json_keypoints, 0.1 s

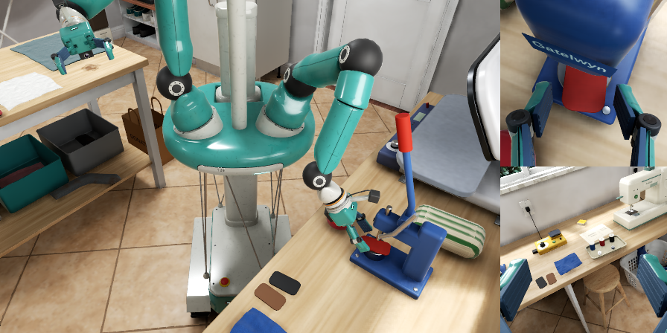R 312 -340 498, 91 39 -17, 36 -92 -15, 96. L 489 328 70, 24 60 -76, 93 -38 -1, 59. Camera 1116 -3 858, -76 3 -64, 4 100 0
{"right": {"points": [203.0, -386.7, 518.4, 290.7, -287.1, 506.9, 333.0, -393.8, 490.0]}, "left": {"points": [460.3, 256.0, 161.7, 525.4, 313.0, 69.6, 451.8, 342.8, 70.3]}}

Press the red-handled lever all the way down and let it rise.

{"right": {"points": [202.7, -387.1, 518.3, 290.4, -287.4, 506.9, 332.7, -394.1, 489.9]}, "left": {"points": [448.1, 230.7, 178.5, 509.9, 288.7, 86.4, 444.0, 316.0, 87.0]}}
